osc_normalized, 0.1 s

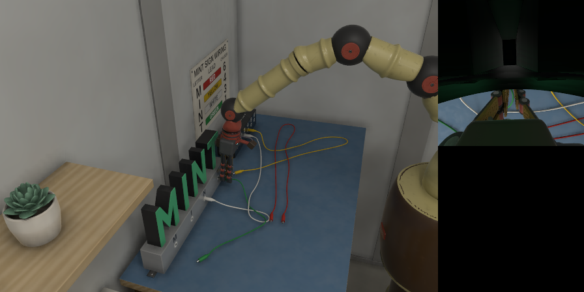R 753 -106 55, 11 -3 -99, -21 -98 0, 10. Base. Camera 571 1056 909, 15 -84 -52, -99 -15 -4

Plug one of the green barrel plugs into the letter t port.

[0.009, -0.001, 0.001, 0.000, 0.000, 0.000, 0.99, 0.000, 0.000, 0.000]
